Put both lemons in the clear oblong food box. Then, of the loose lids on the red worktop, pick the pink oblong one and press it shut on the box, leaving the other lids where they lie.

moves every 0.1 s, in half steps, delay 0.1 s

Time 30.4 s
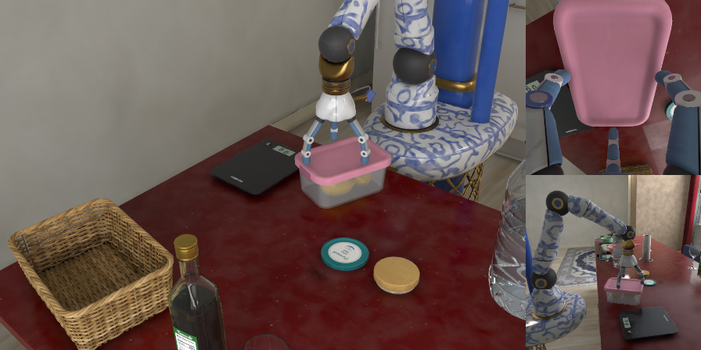C532 R532668546500600500494500400130t500426647i563536647m437536647e574570606

R502504501t500502500i498499500m502499500
R502508501t500504500
R499514502t500504500i496498501m505497501
R500516500t500500499i502501499m499501499
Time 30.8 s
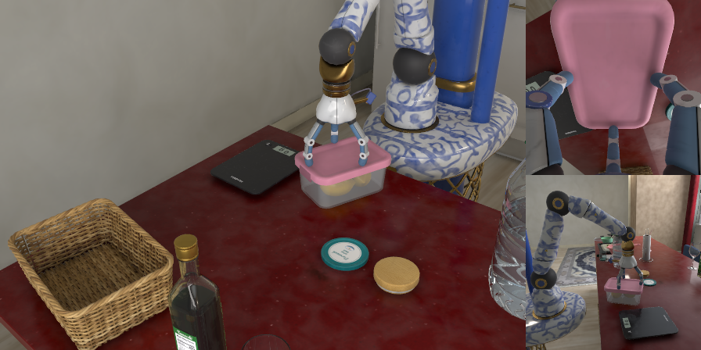C532 R532669546500600500494500400121t500429647i558534647m441534647e574570605

R500522500t500501500
R500526500t500501500m498501500
R500528500i503501500
R500530500i503501501
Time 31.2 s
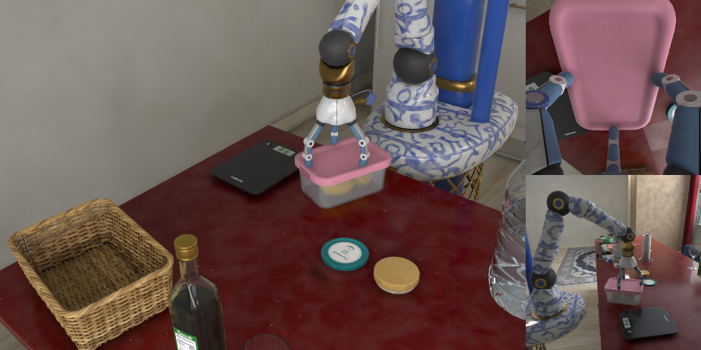C532 R532670546500600500494500400122t500430646i558534646m441535646e574570605

R500532500
Rt500502501m498500501
Ri504502501m497500501
hold
hold
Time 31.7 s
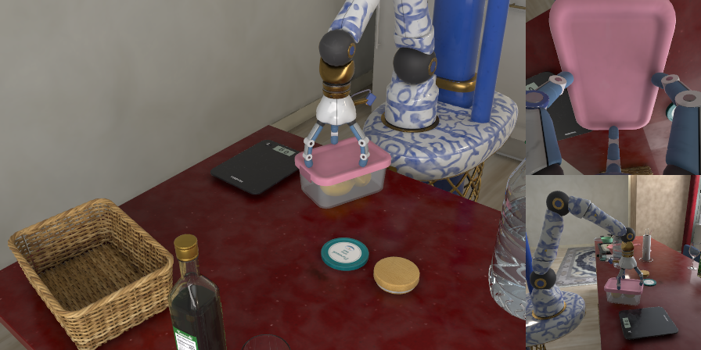C532 R532670546500600499494499400121t500430646i558534647m441535647e574570605

R500510500502500501500t500501501i507503500m495502500
R500486500t500494501i513506499m489505499
R502448501t500488500i517509497m483508497
R504414506t500490500i508505499m490505499
R505406509t500494499i501501500m497502500
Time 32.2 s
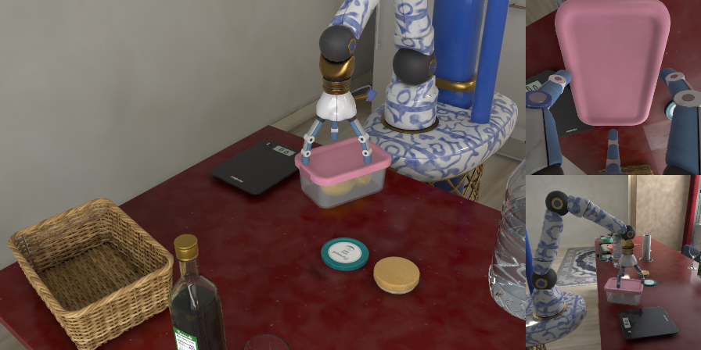C532 R532665546500600500494500400142t500424647i571541646m430539646e576569607

R505412509i497499501m502500501
R504428506
R505450504
R501474503
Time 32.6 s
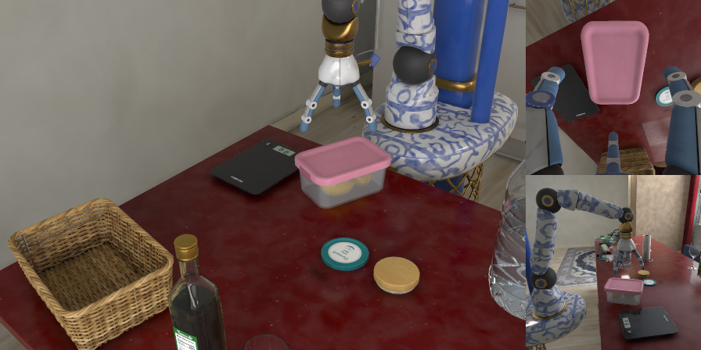C532 R534646548500600500494500400142t500418646i572542646m428542646e580567613

hold
hold
hold
hold
